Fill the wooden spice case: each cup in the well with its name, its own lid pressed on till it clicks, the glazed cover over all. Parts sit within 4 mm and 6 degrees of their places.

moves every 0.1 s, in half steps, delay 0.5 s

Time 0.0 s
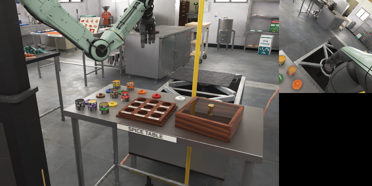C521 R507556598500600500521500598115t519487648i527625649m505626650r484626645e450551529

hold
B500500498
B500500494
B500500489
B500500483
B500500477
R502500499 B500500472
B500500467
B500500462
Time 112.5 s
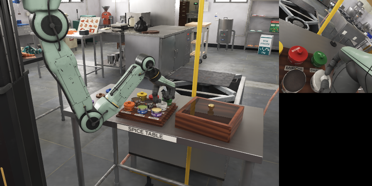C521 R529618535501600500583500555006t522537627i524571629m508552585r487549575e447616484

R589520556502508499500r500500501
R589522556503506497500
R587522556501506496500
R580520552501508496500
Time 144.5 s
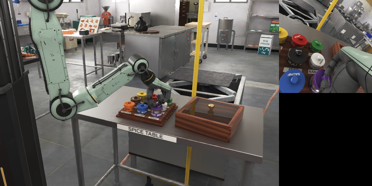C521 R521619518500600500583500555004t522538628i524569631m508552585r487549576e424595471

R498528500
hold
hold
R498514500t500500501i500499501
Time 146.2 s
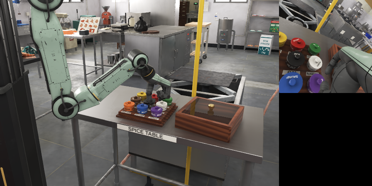C521 R521612518501600500583499555013t522532628i524577630m508552587r487549578e426595472

Rt501487516i501518517m499502524
Rt500473520i503532518m498526549
Rt500465514i504532511m500564553
Rt498471504i507522502m501562534
Rt497484499m502546510
Rt497494498i504504499m501520499
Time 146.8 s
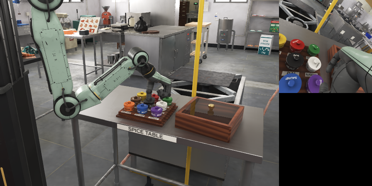C521 R521610518500600500583500555019t522530629i523583632m508552590r487549579e427595472

Rm501509499
hold
Rt500499500
R502496500t500506501i500498500m500498500
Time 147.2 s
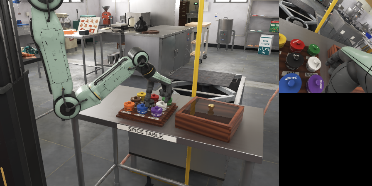C521 R521611518500600500583500555101t522493649i527622650m507606650r487549579e427595472

R515478499t500510501i500495501m500494500
R532460497t500512501i500492501m500491500
R555456495t500511500i500491500m500490500
R574464493t500511500i500490500m500490500
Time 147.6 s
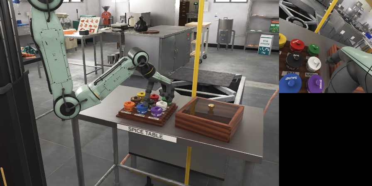C521 R521610518500600500583500555115t519488647i531625649m508626650r487549579e427595472

R582474493t500511500i500490500m500490500
R584480491t500511500i500490500m500489500
R586482492t500511500i500489500m500489500
R586482492t500511500i500489500m500489500
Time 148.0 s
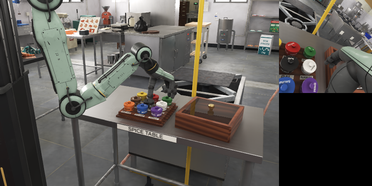C521 R526605517501600500583499555101t519499649i531618650m508618650r487549579e432594474

R586484492t500510500i500489500m500489500
R586486492t500507500i500490500m500489500
R586488492t500499500i500499500m500499500
R586490492t500500499i500499500m500499500r500500498
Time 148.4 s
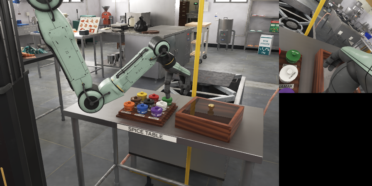C521 R544599515500600500583500556073t519512649i531605650m508605650r487549579e450591477

R584498491t501500500i500497500m500497500r500499500
R578508492t501500500i500498500m500499500r500500501
R552520496t500501500i500498499m500499499r500500499
R525532498t500502500i500498500m500498500r500500501
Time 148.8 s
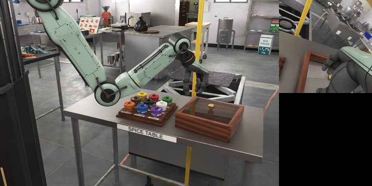C521 R563596513499600500583501556049t519523649i531591650m508591650r487549579e467584479

R506544499m500498500r500500499
R498548500r500500499
R498532500m500499500r500500501
Rt500502500i500498500r499500500
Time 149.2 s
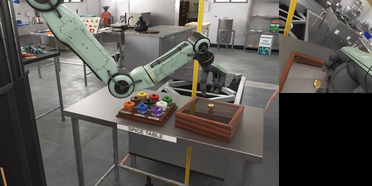C521 R581596511499600500583501556049t520522649i531590650m508591650r487548579e481575479

R500502500t499500500i500499500r500500501
R500500500
R500504500t500501500i500498500m500499500
R502526500t500504500i500494500m500495500
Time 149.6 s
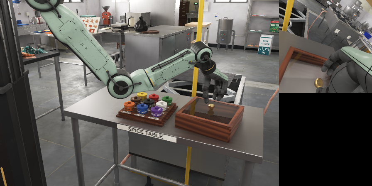C521 R582605511500600500583500555045t520524649i531588650m508589650r487549578e480576478

R502546500
R502540500t500504500i500494500m500495500
R500522500t500504500i500494500m500495500
Rt500504500i500494500m500495500
R498502500t500504500i500494500m500495500
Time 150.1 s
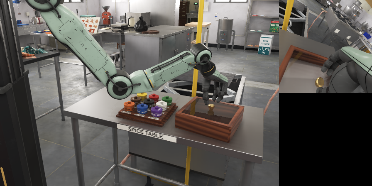C521 R582606511500600500583500555043t519525649i531586650m508588650r487548579e479576478

Rt500504500i500494500m500495500
Rt500504500i500498499m500495500
Rt500504500i500499499m500495500
Rt500501500i500497499m500499500
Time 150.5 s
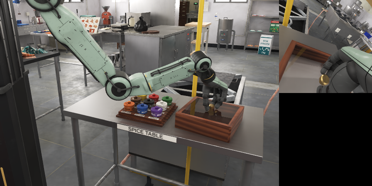C521 R583614511500600500583500555032t520530649i531579650m508582650r487548579e478577478

Rt501511497i499491498m500495498r500500499
Rt502522493i498486496m499490495r500500496
Rt502528490i497483494m499487493
Rt502528490m499487494r500500496
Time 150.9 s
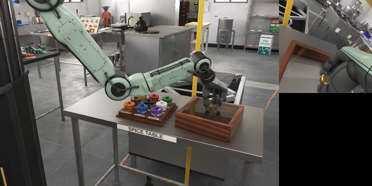C521 R583614511500600500583500555022t520534649i531574650m508575650r487548579e478577478

Rt503529490i496483494m500486494r500500497
Rr500500497
Rr500501497
Rr500501497
R500498498
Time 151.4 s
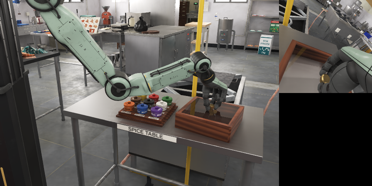C521 R583614511500600500583500555018t520536648i532572650m508574649r487548576e477578478

R500494498r500501497
R500480500
R500462500
R498442501r500502499
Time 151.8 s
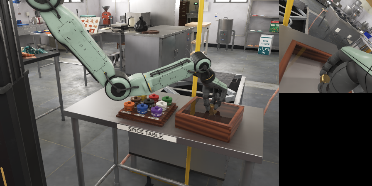C521 R583614511500600500583500555018t520536648i531572650m508574649r487549572e477578478

R491426504
R479418509500498500500
R466422514
R450440521500498502500
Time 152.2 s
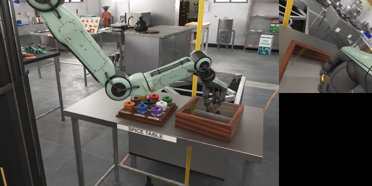C521 R583612511500600500583500555018t520536648i531572650m508574649r487550568e478577478

R436458528500496502500
R427476532500496500500
R422488533500496500500
R422494533500494502500
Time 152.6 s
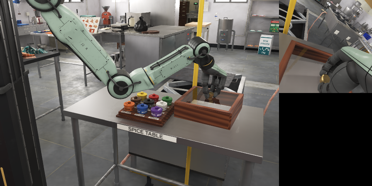C521 R580598512501600500583499556018t520536648i531572650m508574649r487552568e480576479

R422496533
R422496533501496502500
R422496533501494502500
R422496533
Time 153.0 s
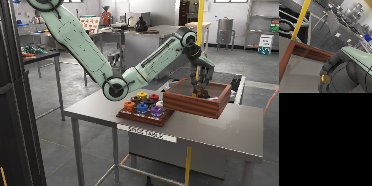C521 R566590518501600500582499558018t519536648i531572650m508574649r487552568e474579481

R420498532500496502500
R423496531500496500500
R423496531500496500500
R423496531500496502500
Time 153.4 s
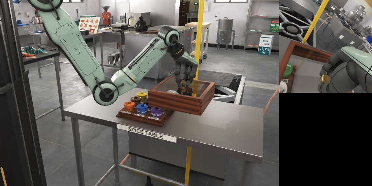C521 R549590526500600500580499560018t519536648i531572650m508574649r487552568e464585483

R425498531500496502500
R431498529500494502500
R439498524
R454502520
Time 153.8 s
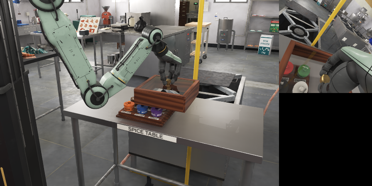C521 R532590533501600500578499562018t519536648i531572650m508574649r487552568e453589484

R468506513502498500500
R485502505
hold
hold
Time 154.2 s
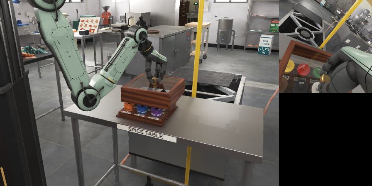C521 R516590540500600500576500565018t519536648i531572650m508574649r487552568e444592484

R500506500500502502500
R500516502498502501500
R500522502498502501500
R500526500500504500500
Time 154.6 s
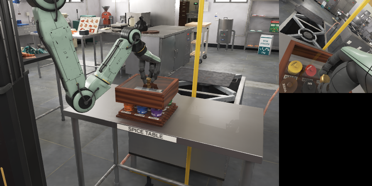C521 R510592542500600500575499566018t519536648i531572650m508574649r487552568e439593482

R500528498
R500528498500502500500
R500524500
R498522500
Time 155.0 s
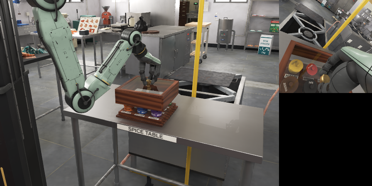C521 R510595543499600499576501565018t519536648i531572650m508574649r487552568e438593482

R498514500
R500504500
R500498500
hold
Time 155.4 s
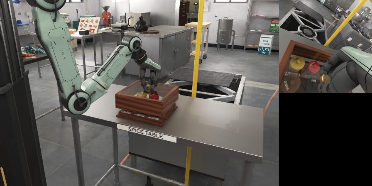C521 R511602543499600499577502563018t519536648i531572650m508574649r487552568e434594480

hold
hold
hold
hold
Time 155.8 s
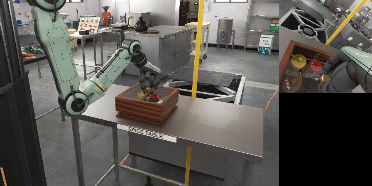C521 R510605543499600499577501563018t519536648i531572650m508574649r487552568e432594478

Rt505530489i498484495
R499494498
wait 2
R500496500
hold
R500496500502502500500
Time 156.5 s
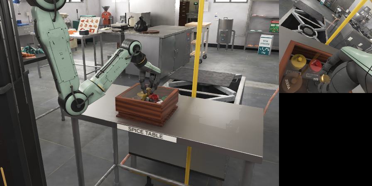C521 R510605543499600499577501563018t520536648i532572650m509574650r487552568e432594478

R500498500504504501500
R500500498
R499504498
R499508498
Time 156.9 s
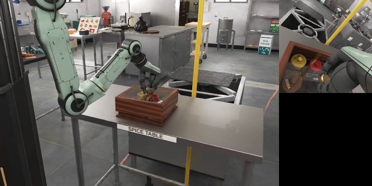C521 R510605542499600499577501563017t520536648i532571651m509574650r487552568e432594478

R500510500
R500510500
R498510500
R500512500502500499500
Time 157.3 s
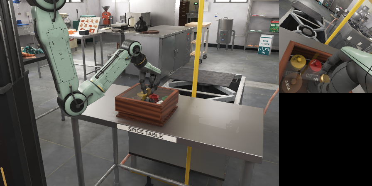C521 R511606543498600501578501562017t520536648i532571651m509574650r487552568e431594477

R500510500
R499504498
hold
hold
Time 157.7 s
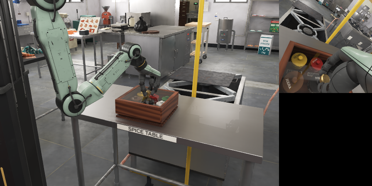C521 R510610542498600501578501562017t520536648i533571651m509574650r487552568e430595476

R500500500t504523493i497488496m499489496
Rt501508498i499496499m499496499
R500498500t500499500i500501500m500501500
R500496500
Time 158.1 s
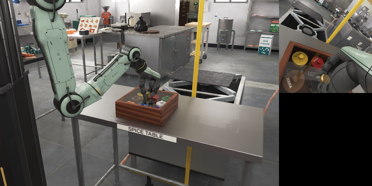C521 R510611543499600502578500562017t520536648i533571651m509574650r487552568e428595475

Ri500501500
R498490500t500500499m500501500
R498464500498500500500t500498500i500503500m500503500
R501436502497500497500t500494500i500508499m500507499r500498503
R518420512t500492500i498513498m500510499r500497507
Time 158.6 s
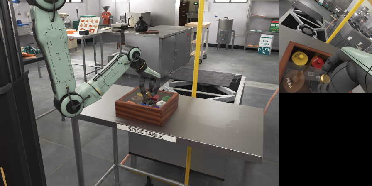C521 R510611543499600502578500562021t520534649i533573651m508575650r487552568e428595475

R534420522t500490500i498513499m500511500r500497508
R542434529t500490500i499511500m500510500r500499507
R541452528t500489500i500509500m499510500r500499505
R524474518t500489500i500510500m499510500
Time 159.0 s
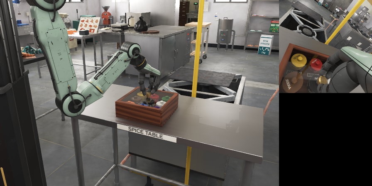C521 R510605543500600501578500562025t520533648i533575651m509578650r487552568e430594476

Rt500491500i499509500m500509500r500500502
Rt500495500m500505500
Rt500499500
hold
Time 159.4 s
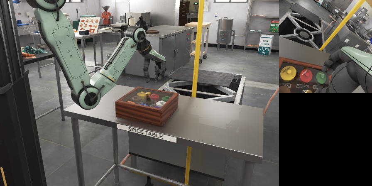C521 R518590547500600500578500562051t520521649i531590650m509591649r487549577e444591486

hold
hold
R500498500
hold
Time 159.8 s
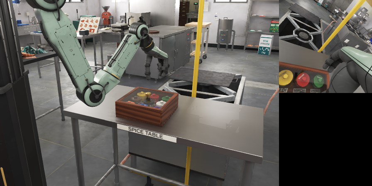C521 R520588549500600500578500562070t520511649i530600650m508601649r487549579e448589489

hold
hold
hold
hold
